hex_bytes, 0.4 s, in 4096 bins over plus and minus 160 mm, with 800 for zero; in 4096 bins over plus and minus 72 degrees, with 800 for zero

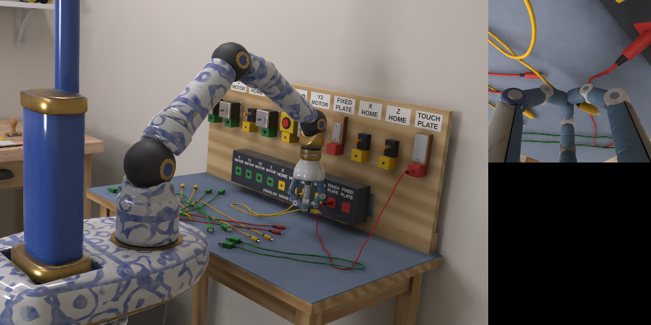R 212 515 1681, 1 100 -1, 79 -2 -61, 1, tips 0 -11 132, 7 0 135, -7 0 135. Base. Camera 582, 2 23 97, 100 -7 0

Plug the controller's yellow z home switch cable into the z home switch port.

6659065E67BF817594FFF8008008007E37F27E98127F17EA800800800
